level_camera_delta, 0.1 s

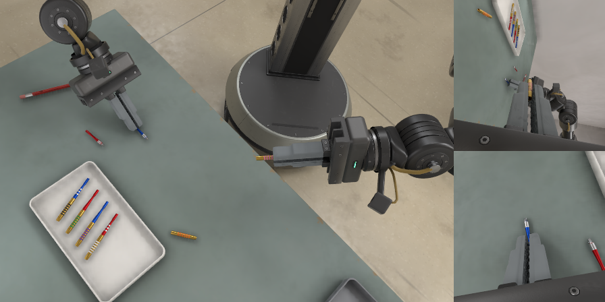R -110 620 339, 47 73 -49, -72 0 -70, 3. L 142 495 225, -97 25 -2, -25 -95 21, 6. Camera 636, 10 90 42, 99 -11 0

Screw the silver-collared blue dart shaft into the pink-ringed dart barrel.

R502466497492498502497 L500500500500500500494
